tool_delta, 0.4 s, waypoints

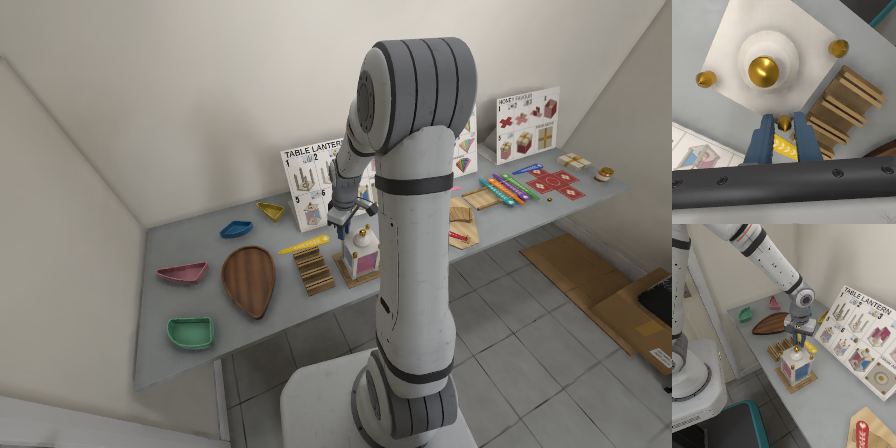R 23 596 519, 0 100 -1, -50 0 -87, 20. Base. Head -14 47. Camera 736, 0 73 68, 100 0 0

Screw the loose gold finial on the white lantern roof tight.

R500500499501499393500 B500500500
